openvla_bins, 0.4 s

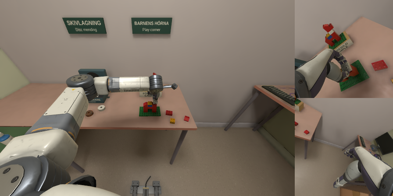R 488 126 213, 0 78 63, 40 -58 71, 96, tips 15 -12 123, 21 106 124, 4 106 125, -13 107 122, -28 104 102. L 55 16 683, 0 77 63, 1 63 -77, 25, tips 15 -27 124, 23 -67 125, 5 -67 125, -10 -42 56, -22 -42 51. Base. Head 23 39. Camera 556, 0 -78 -63

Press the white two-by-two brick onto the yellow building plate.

128 128 128 128 128 128 255 128 128 128 128 128 128 128 128 128 128 128 128 128 128 128 125 130 129 128 131 130 28 128 128 128 128 128 128 128 128 128 128 128 128 128 128 128 128 128 128 128 128
